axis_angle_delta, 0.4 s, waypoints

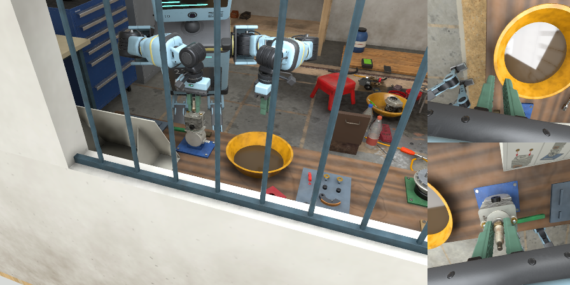R 571 18 187, -1 -2 -100, -29 -96 2, 18. L 562 282 170, 1 0 -100, 87 -50 1, 16. Base. Camera 1671 91 846, -80 0 -60, 1 100 -1

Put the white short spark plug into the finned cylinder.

right position: -0.1 0.1 -0.1; rotation: -0.02 0.01 -1.00 54.7; gripper: 0.0
left position: 0.0 0.0 0.0
base: 0.0 0.0 0.0
